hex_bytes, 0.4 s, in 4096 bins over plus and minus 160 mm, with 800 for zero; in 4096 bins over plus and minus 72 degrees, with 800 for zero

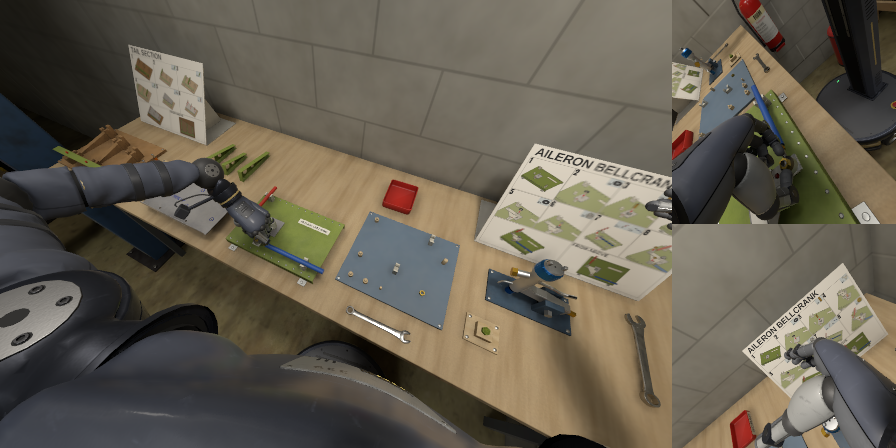R 486 253 212, -49 43 76, 87 29 40, 96, tips 15 -12 123, 21 106 124, 4 106 125, -13 107 122, -28 104 102. L -229 570 333, -1 100 0, -85 -1 53, 9, tips 17 -30 107, 18 -64 108, 6 -43 74, -10 -41 64, -22 -40 57. Base. Head 17 56. Camera 612, 0 83 56, 100 0 0

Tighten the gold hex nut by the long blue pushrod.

80080080080080080000080080080080080080080080080080080080080080080080382080080380637AE7A80080080080080080080080080080180B81580380380F800800800800800
